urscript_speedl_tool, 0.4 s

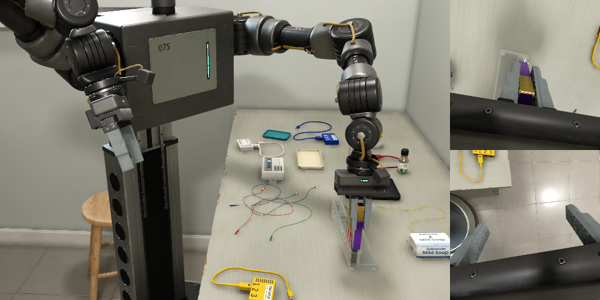R -177 378 851, 33 90 -28, 2 -30 -95, 110. L 294 594 974, 0 98 -19, -100 0 2, 15. Camera 1500, 0 39 92, 100 1 0

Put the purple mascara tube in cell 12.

speedl(in_tool([0.000, 0.000, 0.000, 0.00, 0.00, 0.00]), a=5) # right
rq_move(0) # right
speedl(in_tool([-0.004, 0.000, 0.022, 0.00, 0.00, 0.00]), a=5) # left
rq_move(254) # left
